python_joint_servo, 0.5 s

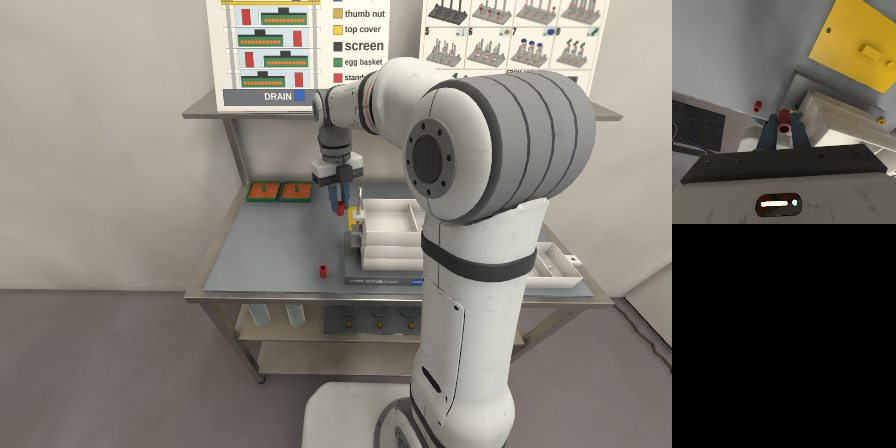R joints -20 14 95 -1 81 -8, 491 154 183, -16 -7 -98, 47 -88 -1, 18. Torso joints 386. Base. Head 1 43. Camera 6 152 572, 73 2 -68, 2 -100 0
arm.servo_j([-0.351, 0.243, 1.651, -0.015, 1.420, -0.134])
arm.gripper.move(0.018)
torso.move(0.386)
base.move(0.000, 0.000, 0.000)
head.move(0.025, 0.752)

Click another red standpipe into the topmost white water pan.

arm.servo_j([-0.187, 0.145, 1.595, -0.074, 1.559, -0.460])
arm.gripper.move(0.000)
